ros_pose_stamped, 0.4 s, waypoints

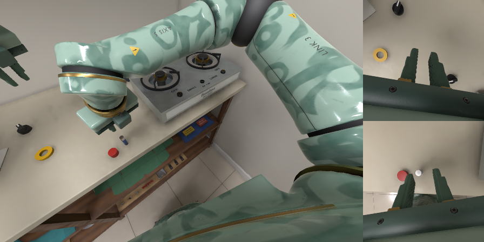R 439 65 121, 35 19 -92, 48 -88 1, 32. L 630 288 210, 29 29 -91, 71 -70 0, 20. Base. Camera 175 -28 411, 55 -23 -80, -38 -93 0
right_pose: {position: {x: 0.4390, y: 0.0650, z: 0.1211}, orientation: {x: -0.948, y: -0.245, z: -0.199, w: 0.048}}
right_gripper: {position: 0.0316}
left_pose: {position: {x: 0.6296, y: 0.2880, z: 0.2096}, orientation: {x: -0.902, y: -0.377, z: -0.193, w: 0.080}}
left_gripper: {position: 0.0196}
base: {forward: 0.0000, left: 0.0000, turn_left: 0.000}

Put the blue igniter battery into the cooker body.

right_pose: {position: {x: 0.4322, y: 0.0753, z: 0.1100}, orientation: {x: -0.945, y: -0.256, z: -0.199, w: 0.053}}
left_pose: {position: {x: 0.6298, y: 0.2876, z: 0.2094}, orientation: {x: -0.903, y: -0.377, z: -0.191, w: 0.081}}
left_gripper: {position: 0.0202}
